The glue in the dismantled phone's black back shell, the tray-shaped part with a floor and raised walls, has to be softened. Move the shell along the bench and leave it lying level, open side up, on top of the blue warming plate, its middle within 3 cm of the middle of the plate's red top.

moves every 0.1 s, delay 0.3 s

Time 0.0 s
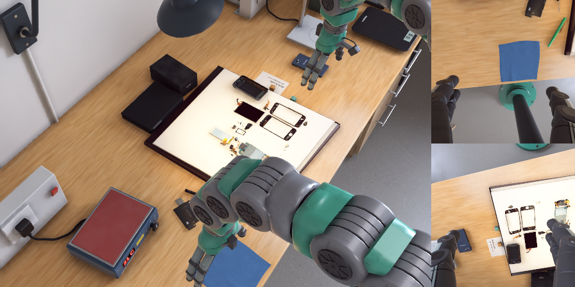C553 R577734491500600500432500427126t500425646i512574647m488574647e606642439 L505740356500600500568500573126t500575645i512426647m488426647e549642319

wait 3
Re503499502
Re505499503
Re506499504
R500500500e507500504
Re508500505
Re510501505
Re511502506
Re513503506
Re514504506
Re515506506
Re516507506
Re517509506
Re518511506
Re518513506
Re519516505
Re519518504
Re519521503
Re518524502
Re518527501
Re517529500
R499500500500501500500t500502500i500498500m500498500e516532498
R497501502501506501500t500508500i500493500m500493500e517534497
R493515496501511503500t500512500i500488500m500488500e519538499
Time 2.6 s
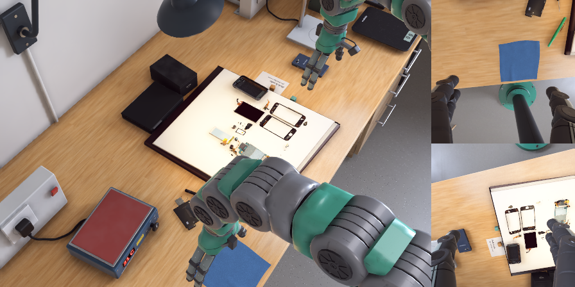C553 R577734491500600500432500427126t500425646i512574647m488574647e607642440 L505740356500600500568500573126t500575645i512426647m488426647e549642319

R486537487499519505500t500511500i500489500m500489500e521543501 L500500500
R480552485498529509500t500508499i500490499m500490499e524544504
R477563485497538512500t500506500i500489500m500489500e527544507 L500500500
R474569486497545516500t500505500i500489500m500489500e530541510
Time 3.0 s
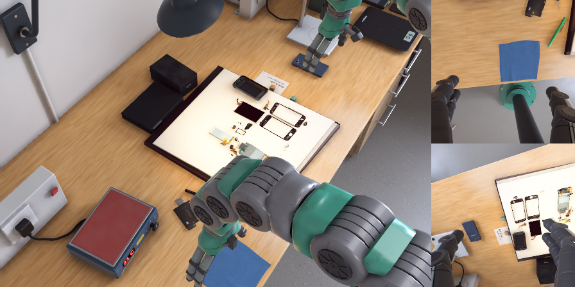C553 R578724498497600507427503432116t500433646i512566647m488566647e608641438 L505740355500600500568500573126t500575645i512426647m488426647e549642319

R473570489496549519500t500506500i500489500m500489500e532535512
R473568493496552522500t500507500i500496500m500496500e532519518
R474557498497551523500t500508500i500496500m500496500e522486522
R481532506501539519500t500502500i500498500m500498500e509458520
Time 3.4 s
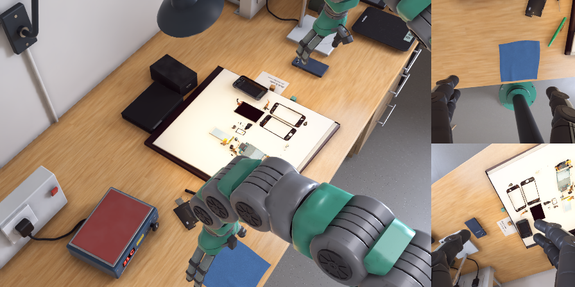C553 R573725500491599514413499451093t500442646i512553647m488553647e611649436 L505740355500600500568500573126t500575645i512426647m488426647e549642319

R483517509504532516500t500509500i500489499m500489499e505445520
R483519508504532516500t500501500i500499500m500499500e503447523
R482520507503531517500t500503500i500499500m500499500e509452527
R482522506503532517500i500504500m500504500e520462532
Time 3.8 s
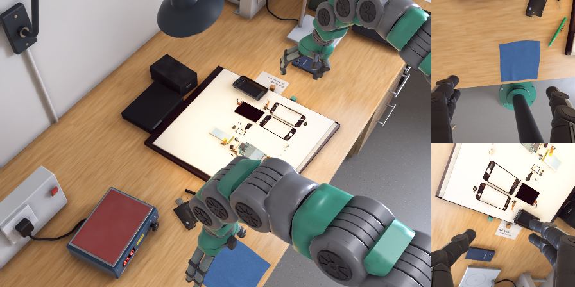C553 R563745500475596515404473512080t500450646i512546647m488546647e610664436 L505740355500600500568500573126t500575645i512426647m488426647e549642319

R481527505501536519500e527475534 L500500500
R481529504499536519500e534487536
R482525503499533518500e576529536
R476537499495536523500
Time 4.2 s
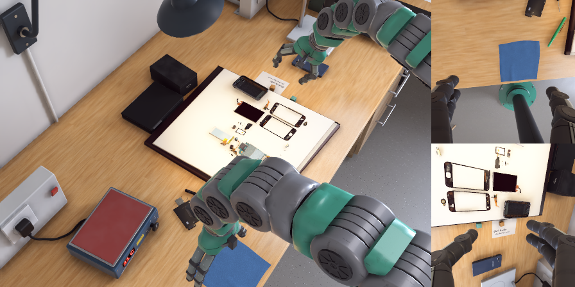C553 R556750506462590523424456547074t500453646i512543647m488543647e603661436 L505740356500600500568500573126t500575645i512426647m488426647e549642319

R468566494490542531500
R460595490485546540500
R449611484481548548500
R438618478479549555500 L500500500
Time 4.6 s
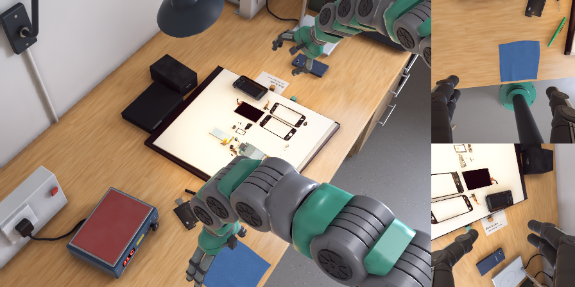C553 R555741513459584534445447565075t500453646i512545646m488545646e607650439 L505740355500600500568500573126t500575645i512426647m488426647e549642319

R432615473476548560500
R430601469475545561500e516624511
R439585471476540558500e511613503
R452569474477535552500e505591502
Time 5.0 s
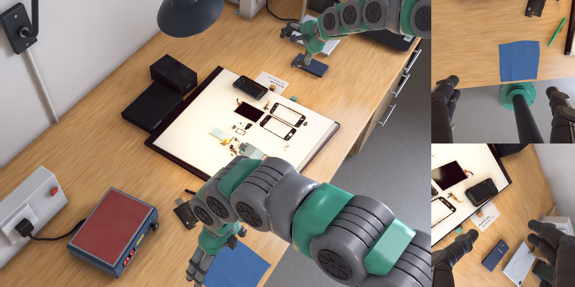C553 R558745522458579545478443579075t500453646i512545646m488545646e617655447 L505740356500600500568500573126t500575645i512426647m488426647e549642319

R465550479480528543500e500565502
R478528487485518532500e497537505
R493512495493508515500e498514505
hold
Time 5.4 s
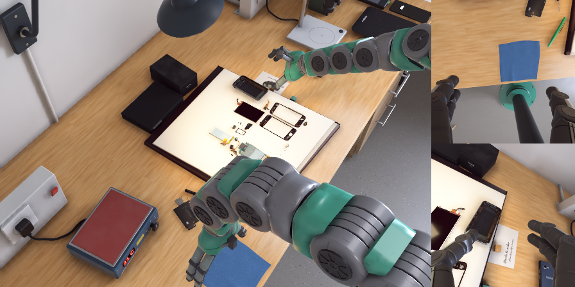C553 R544766519442564551535463586075t500453646i512545646m488545646e620682451 L505740356500600500568500573126t500575645i512426647m488426647e549642319

R499501499
hold
hold
R494504505
